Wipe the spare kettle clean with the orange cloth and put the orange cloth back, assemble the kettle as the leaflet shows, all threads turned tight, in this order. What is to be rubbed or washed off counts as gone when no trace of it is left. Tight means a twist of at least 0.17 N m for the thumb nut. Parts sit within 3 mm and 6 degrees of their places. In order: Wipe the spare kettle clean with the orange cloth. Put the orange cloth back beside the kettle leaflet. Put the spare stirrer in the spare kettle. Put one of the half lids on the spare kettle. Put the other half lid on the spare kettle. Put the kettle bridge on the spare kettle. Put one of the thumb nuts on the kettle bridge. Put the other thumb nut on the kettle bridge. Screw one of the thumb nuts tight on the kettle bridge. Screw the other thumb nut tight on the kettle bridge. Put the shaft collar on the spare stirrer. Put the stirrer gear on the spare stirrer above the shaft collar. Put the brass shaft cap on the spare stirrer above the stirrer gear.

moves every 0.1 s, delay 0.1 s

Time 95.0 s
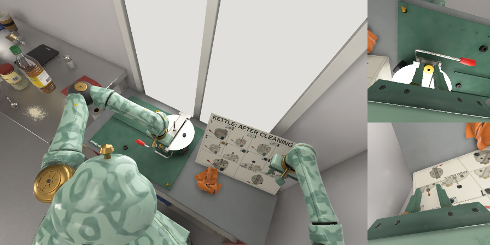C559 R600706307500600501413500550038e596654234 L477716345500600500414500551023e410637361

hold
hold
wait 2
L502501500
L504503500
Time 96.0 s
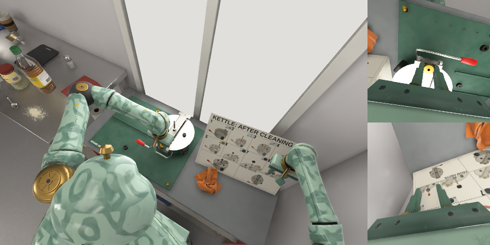C559 R600705307500600501413500550038e595654234 L478716345500600500414500551023e411637361

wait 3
L499501500
L499498500
L500497500
L500497499
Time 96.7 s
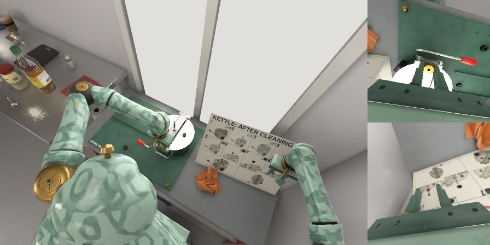C559 R600705307500600501413500550038e596654234 L478716346501600500414500551023e411637361

hold
hold
hold
L499502498
L498504497
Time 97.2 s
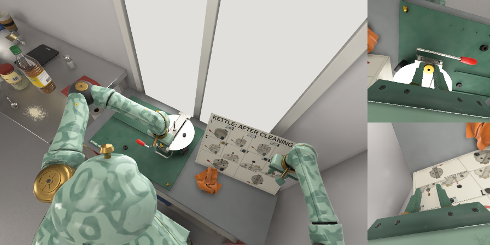C559 R600705307500600501413500550038e596654234 L478715345501600500414500551023e411637361

L499504498
L499505499
hold
hold
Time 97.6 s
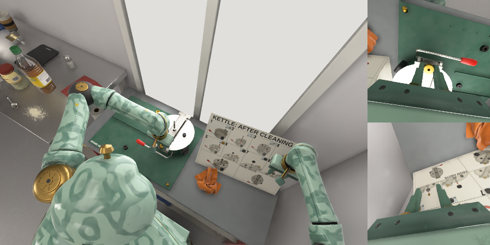C559 R600705307500600501413500550038e595654234 L478716345501600501414500551023e411637361

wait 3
L499499499
L499494499
L500489502
L501487504
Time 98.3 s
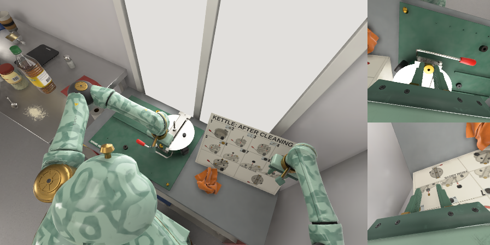C559 R600705307500600501413500550038e596654234 L478713345501600500414500551023e410636361

L501489504
L501492502
hold
L500498499
